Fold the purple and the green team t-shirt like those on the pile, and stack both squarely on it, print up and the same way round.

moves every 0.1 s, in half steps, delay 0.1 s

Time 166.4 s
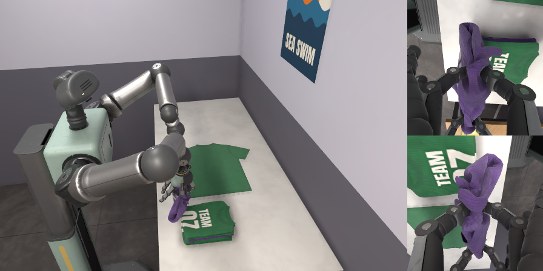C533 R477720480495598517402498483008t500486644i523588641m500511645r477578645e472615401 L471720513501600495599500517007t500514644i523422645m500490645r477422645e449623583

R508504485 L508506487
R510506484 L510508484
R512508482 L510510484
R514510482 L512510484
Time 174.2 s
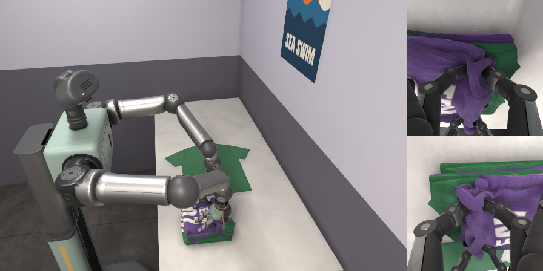C533 R516761474495598517402498483017t500482645i523595636m500517646r477597634e484648409 L510761509501600495599500517016t500518645i523405635m500485646r477404635e465650559

R504502501i500506495 L502502502t500503500
R504502501t500492500i500503498m500508501r500504496 L505502503t500505500m500489501
R502502502t500493500i500503497m500510501r500504496 L504502501t500506500m500487501
R500502500t500496500i500503497m500510500 Lm500487501
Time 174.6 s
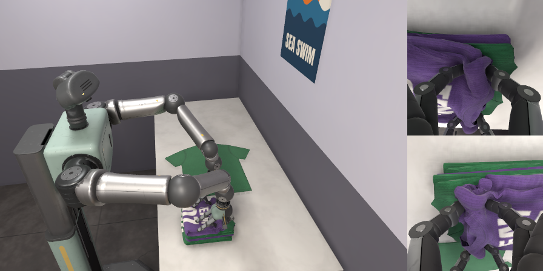C533 R518761474495598517402498483029t500476645i523600631m500522647r477599632e485648410 L512761509501600495599500517027t500523645i523398629m500478646r477397629e465651559

Rm500508500r500502498 Lm500489501
Rm500506500
R496500501
Rt500503499i500499501m500498500r500504496 Lt500496499m500502500r500501501
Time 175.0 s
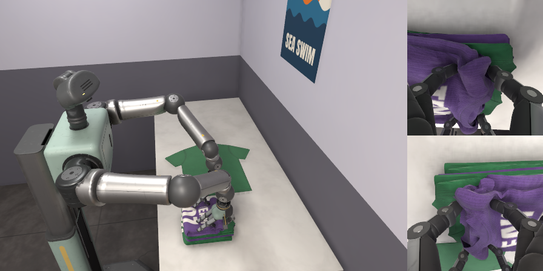C533 R518761474495598517402498483038t500473645i523603629m500529646r477597634e485649410 L512761509501600495599500517040t500527645i523398629m500469646r477397629e465651558

Rt500507498i500495504m500490498r500503498 Lt500492498i500504503m500511498r500505504
Rt500510497i500494505m500484496r500499501 Lt500489497i500506505m500516496r500506505
Rt500509498i500494505m500486497r500496503 L498500502i500506505m500515497r500506505
Ri500494505m500491498r500493505 Lt500494499i500506505m500509499r500506505
Rt500503500i500494505m500497500r500493505 Lt500497500i500506505m500503500r500506505
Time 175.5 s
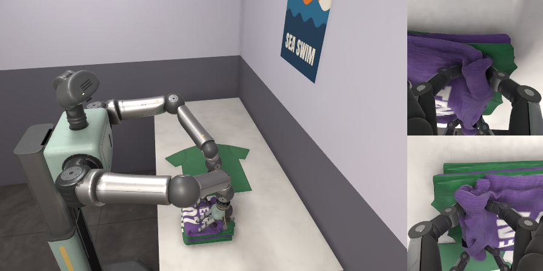C533 R517761474495598517402497483021t500480643i523598633m500519644r477597634e485649410 L512761509501600495599500517021t500519643i523402633m500480644r477402633e465651558

Rt500501501i500493505m500500501r500495504 Lt500499501i500507505m500500501r500507505
Rt500500501i500494504m500501501r500496502 Lt500500501i500505503m500499501r500504503
Rt500499501i500498501m500501501r500499500 Lt500501501i500500499m500499501r500500499
Rm500501501r500503498 Li500499499m500499501r500498498
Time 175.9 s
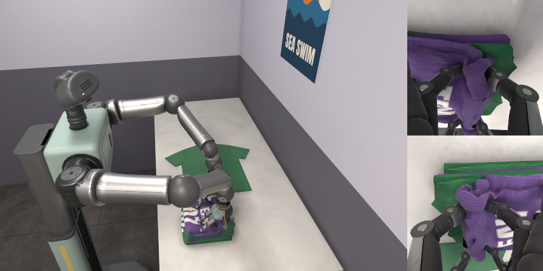C533 R518761474495598517402498483020t500481644i523591639m500519645r477590639e485649410 L512761509501600495599500517019t500518644i523409639m500481645r477409639e465651558

Ri500503498m500501501 Li500498498m500499501r500497498
Ri500504497m500501501r500505497 Li500497498r500497498
Ri500505496m500501501r500504497 Li500496497m500498501r500497498
Ri500505496r500506495 Li500495497r500497497
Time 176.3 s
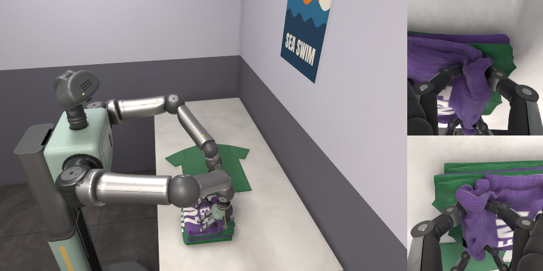C533 R518761474495598517402498483021t500481644i523592637m500520645r477594636e485649410 L512761509501600495599500517021t500519644i523407637m500480645r477406636e465651558

Ri500505497 Li500496497r500496497
Ri500504497m500502501r500505496 Li500497498
Li500498498r500497498
Ri500501499
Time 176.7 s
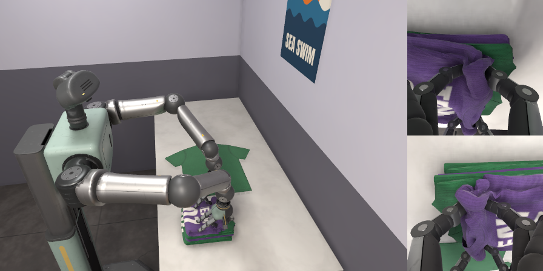C533 R518761474495598517402498483022t500480644i523598633m500520646r477597634e485649410 L512761509501600495599500517021t500519644i523402633m500480646r477402633e465651558

Ri500502499 Li500498499r500499499
Rr500501499 Lr500498498
Rr500501499 L496502501i500499499
R498502500 Lr500499499
Ri500501499 L498502500
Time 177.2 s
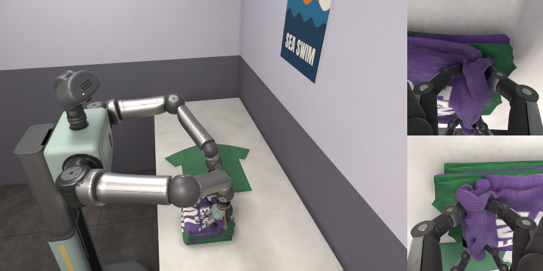C533 R518761474495598517402498483022t500480644i523600632m500520646r477600632e485649410 L512761509501600495599500517021t500519644i523400632m500480646r477400631e465651558

R496504503 L498504500
hold
R498502500
hold
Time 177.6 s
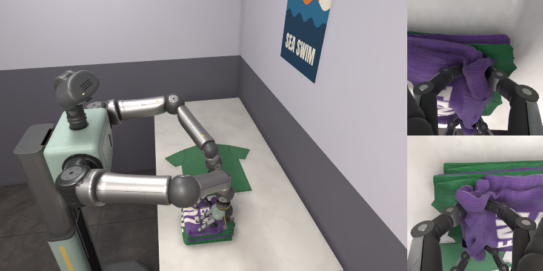C533 R518761474495598517402498483021t500480644i523601631m500519646r477599632e485649410 L512761509501600495599500517021t500519644i523400631m500480645r477400631e465651558

Ri500499500
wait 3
Ri500501500
hold
hold
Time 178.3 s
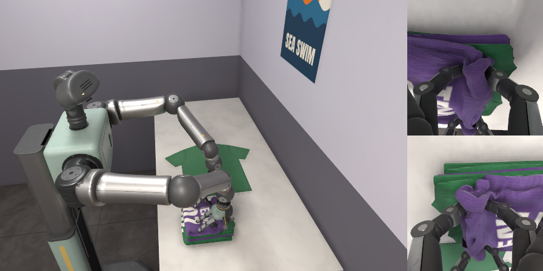C533 R518761474495598517402498483021t500480644i523600631m500519646r477599632e485649410 L512761509501600495599500517021t500519644i523400631m500480645r477400631e465651558

hold
hold
R498504502 L498504500
R498504502500500502500 L498504500501500504500
R498502500499500506500 L498504500499500508500
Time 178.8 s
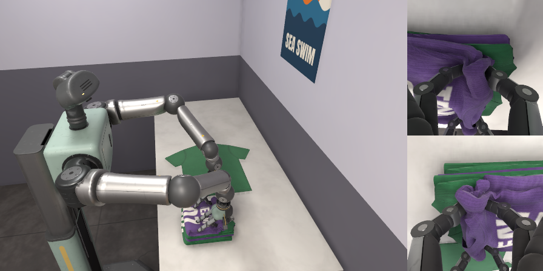C533 R518762474494598517402497483021t500481644i523601631m500520645r477599632e485649410 L512761509501600495599500517021t500519644i523400631m500480645r477400631e465651558

R498502500499500508500 L498504500497500508500
R498504502497500508500 L498504500499500508500
R498502500499500506500
R498502500t500499501r500503497 L496502501500500502500t500501501m500498501
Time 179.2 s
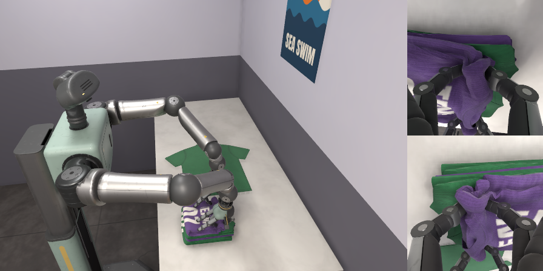C533 R518762474488598516402491483021t500481644i523601631m500520646r477599632e485650413 L512762509495600494598506517021t500519644i523400631m500480645r477400631e466652556

Rt500494501i500501499m500507501 L498504500t500507501i500499499m500493501
R502504502t500483501m500516501r500504496 L500504502t500517502i500498498m500485502r500499499
R504504501t500477500i500502498m500521501 L502504502t500523500i500497498m500479501r500498498
R502502502t500479500m500521501r500504496 L504504501t500521500m500480501
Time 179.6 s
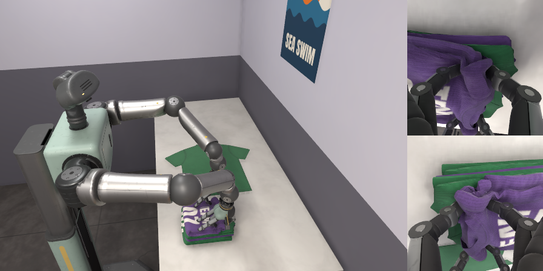C533 R519762474488598516402491483035t500473645i523601630m500525646r477599632e485650414 L513762509494600494598507517035t500527646i523399630m500474646r477399631e466652555

R502502502t500487500m500519501 L502502500t500514499m500482500
R502500502t500493500m500515500 L500500500m500485500
R502500502t500495500m500512500 L502500500m500488500
R504502501t500497500 L502500502m500492500
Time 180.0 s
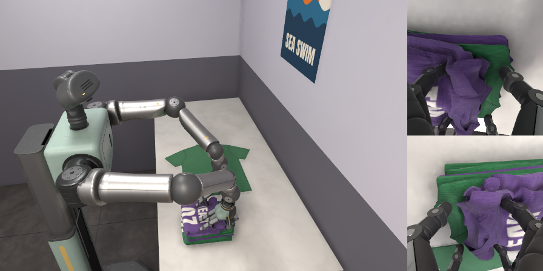C533 R520762475488598516402491483069t500457645i523602629m500544646r477599633e485650414 L514762509494600494598507517070t500543645i523397629m500456646r477398629e466653554

R504502501 L502502502
R504502501m500502500 L504502501m500498500
R504502501m500500499 L504502501m500500501
R504502501m500498500 L504502501m500502500
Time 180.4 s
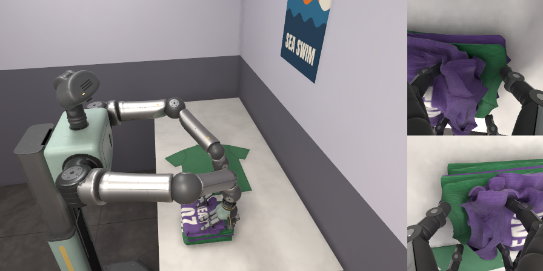C533 R521762475488598516402491483076t500456645i523603629m500550646r477599633e486651416 L516762509494600494598507517076t500544645i523397629m500450646r477398629e466653553

R504502501m500496500 L504502501m500505500
R504502501m500494501 L504502501m500507500
R506502503m500493501 L506502503m500508500
R506502503m500493501 L506502503m500508501
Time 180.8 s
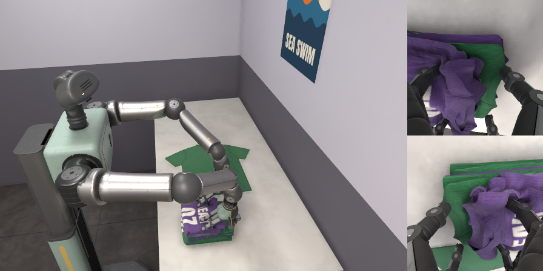C533 R522763475488598516402491483074t500456645i523603629m500548646r477599633e486651416 L517763509494600494598507517075t500544645i523397629m500451646r477398629e466654551

R504502501m500493500 Lm500509501
R502502502m500492500 L502502502m500509501
Rm500492500 Lm500510500
Rm500492500 Lm500510500
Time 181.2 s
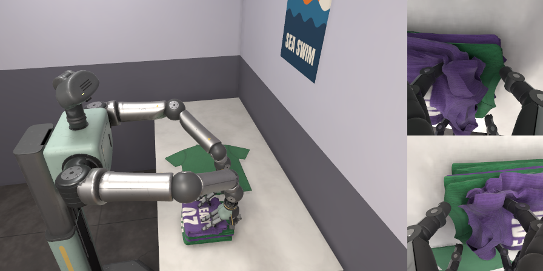C533 R523763475488598516402491483071t500456645i523603629m500545646r477599633e486652417 L518763510494600494598507517073t500544645i523397629m500454647r477398629e467655550

Lm500511500
Rt500499499m500493500
Rm500493500 Lm500510500
hold
R502502502t500499500m500493500
L500504500500500498500m500509500
Lm500509500
Rm500492500
hold
Rt500500501
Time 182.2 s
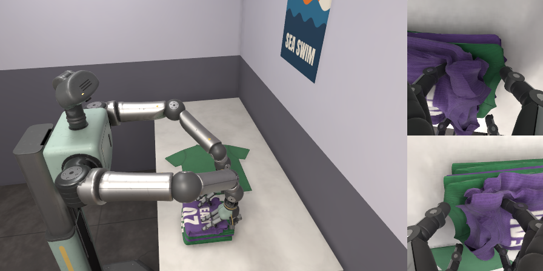C533 R523763475487598516402490483069t500455644i523603629m500543646r477599633e486652418 L517763510493600494598508517069t500544645i523397629m500458646r477398629e467655550

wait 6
Rm500494500
hold
R500500500 L500500502
R500496500t500501500 L500496502m500507500
R500486500 L500488500
R500476502 L498478500
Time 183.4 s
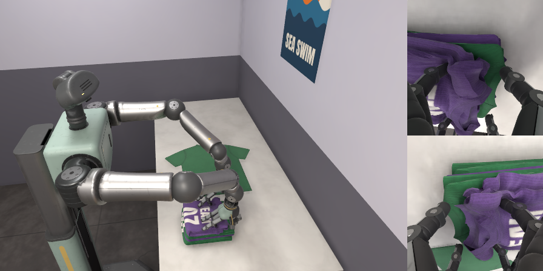C533 R523763475487598516402490483068t500455645i523603629m500541647r477599633e486652418 L518763510493600494598508517067t500544645i523397629m500460647r477398629e467654551

R498470500m500497500 L496470501m500503500
R496468501m500501500 L496466501m500500501
R498464500m500505500 L496466501m500495500
R498466500 L498466500m500494500
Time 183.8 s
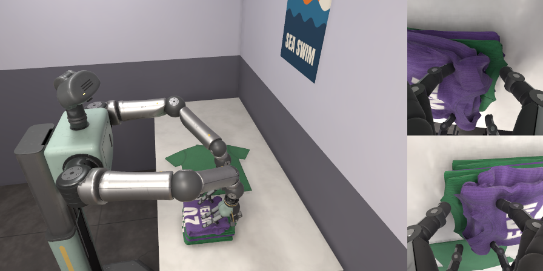C533 R524757475488598516402491483063t500456645i523603629m500537647r477599633e485648416 L518757510494600494598507517062t500544645i523397629m500464647r477398629e466651552

R496470501 L496472501
R494476501500500498500m500499500 L494476501m500501500
R492484501t500504500m500495500 L492482501500500498500t500496500m500505500
R490490501497502496500t500507500m500492500 L490490499t500493500m500509500
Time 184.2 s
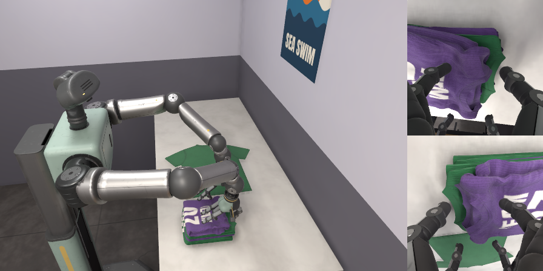C533 R523751475489598516402491483067t500456645i523603629m500541647r477599633e485644414 L518751510494600494598507517067t500544645i523397629m500459647r477398629e466647554

R488494502497502496500t500510500m500489500 L488496498499502496500t500489500m500511500
R486498500499500494500t500512500m500488500 L488498498t500488500m500512500
R486498500499500494500t500512500m500494500 L486498500501500496500t500488500m500505500
R486498500499502494500t500507500m500495500 L486498498501500496500t500494500m500505500
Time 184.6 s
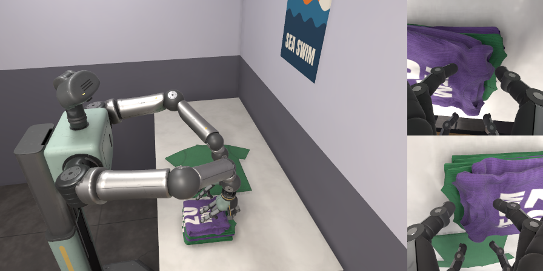C533 R521750475492599515402494483049t500464645i523603629m500531647r477599633e484643412 L516750509497600494599504516048t500536645i523397629m500470647r477398629e465645556

R486498500499502494500t500505500m500496500 L486498498499502496500t500495500m500503500
R484498500499502496500t500502499m500497499r500504497 L486500498499502496500t500499500
R486498500499502496500t500506499i500497502m500492498r500502498 L488500498t500495499i500502501m500508498r500502502
R488500500499500496500t500501500i500501500m500499500r500504497 L490498499500500498500t500498500i500501500m500501500r500499500
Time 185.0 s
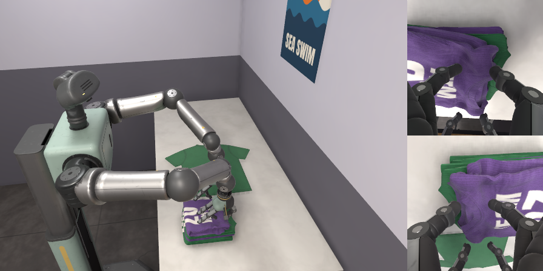C533 R519750475496599515401498485037t500471645i523603629m500526647r477599632e484642410 L513750509500600494599501515037t500529645i523397629m500475647r477398629e464644559

R492500499499500496500t500504499i500499501m500495499r500501499 L492498499500500498500m500502500
R494498501t500500501i500502499m500502501r500502498 L492498499500500498500t500499500i500498499m500497500
Lm500498500
R496498501m500503501 Lt500499500
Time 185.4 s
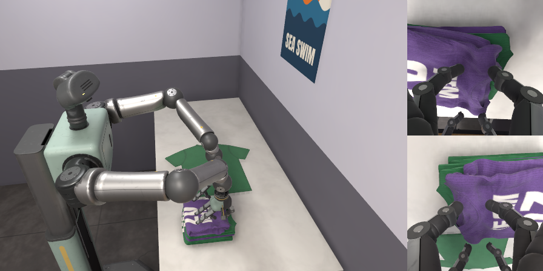C533 R517750475498599514401500485030t500474645i523602630m500522646r477601631e483642408 L512750508501600494599500515032t500527645i523398629m500477646r477398630e464644560

Rr500503497
hold
Rt500500499
R496500501 L494500501
R492502501498500500500 L492504499
R490506499 L490506497
